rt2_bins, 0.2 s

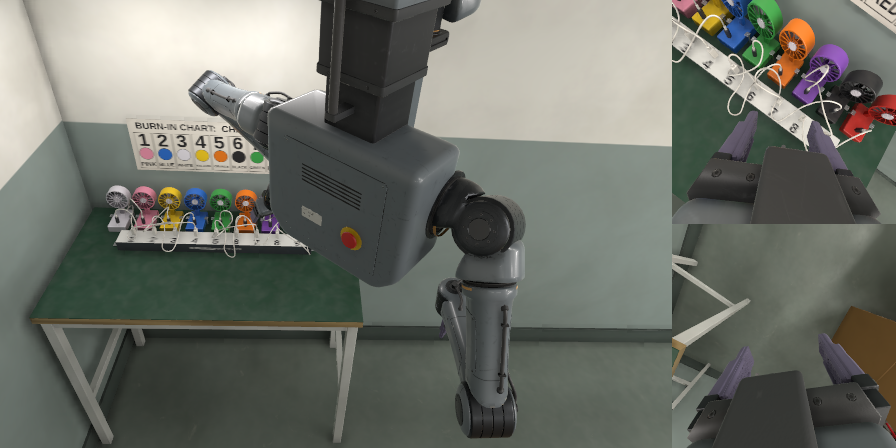R 218 -234 126, 0 0 -100, 0 -100 0, 94. L 194 473 182, 21 53 -82, 93 -36 0, 73. Base. Camera -625 -412 1133, 62 46 -63, 63 -77 7

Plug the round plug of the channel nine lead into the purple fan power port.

0 128 128 128 128 128 128 0 109 119 127 128 128 122 0 128 128 128
